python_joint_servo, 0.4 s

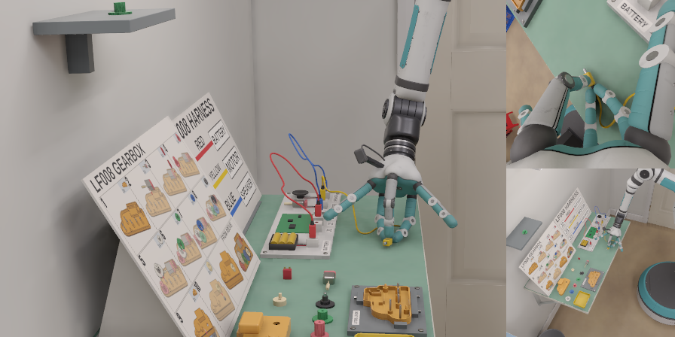R joints 14 61 105 86 38 22, 581 30 20, 29 56 -78, -35 -70 -63, 11, tips 0 -13 147, 111 -36 131, 8 11 147, -8 11 147, -113 -37 129. Torso joints 778. Camera 1033 1455 521, -14 -96 -24, -99 15 -4
arm.servo_j([0.241, 1.067, 1.838, 1.506, 0.657, 0.375])
arm.gripper.move(0.011)
arm.move_thumb(0.000, -0.013, 0.147)
arm.move_index(0.111, -0.036, 0.131)
arm.move_middle(0.008, 0.011, 0.147)
arm.move_ring(-0.008, 0.011, 0.147)
arm.move_little(-0.113, -0.037, 0.129)
torso.move(0.778)

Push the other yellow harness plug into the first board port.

arm.servo_j([0.237, 1.068, 1.834, 1.506, 0.656, 0.380])
arm.gripper.move(0.023)
arm.move_thumb(0.000, -0.018, 0.147)
arm.move_index(0.113, -0.036, 0.129)
arm.move_middle(0.010, 0.017, 0.146)
arm.move_ring(-0.009, 0.018, 0.146)
arm.move_little(-0.113, -0.037, 0.130)
